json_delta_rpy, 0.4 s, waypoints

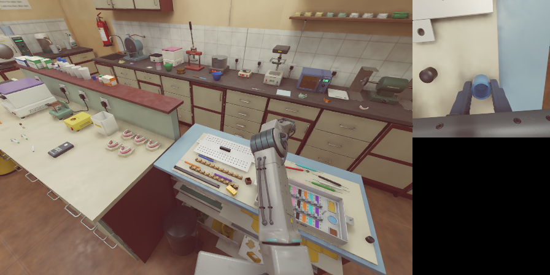R 723 -111 31, 0 0 -100, 95 -30 0, 29. Base. Camera 7 165 725, 75 14 -64, 18 -98 0

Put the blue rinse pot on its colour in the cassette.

{"arm": {"position": {"x": 0.0, "y": 0.0, "z": 10.0}, "rotation": {"roll": -0.5, "pitch": 0.2, "yaw": 0.3}, "grip": 0.00}, "base": {"forward": 0.2, "left": 0.0, "turn_left": 0.0}}
